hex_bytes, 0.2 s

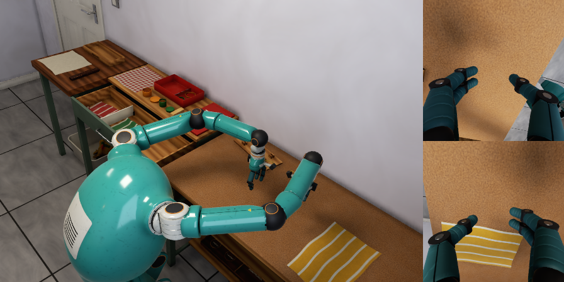R 417 1144 1089, -3 100 3, 56 -1 83, 56, tips 0 -37 145, 12 36 147, -12 35 147. L 248 1147 1204, 5 100 -3, -53 0 -85, 55, tips 0 36 145, 12 -35 147, -12 -36 147. Base. Camera 2082, 3 61 79, 100 -5 0

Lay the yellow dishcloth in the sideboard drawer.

8008008008008008008F380080080080080080080080080080080080080080080090380080080080080080080080080094265C792
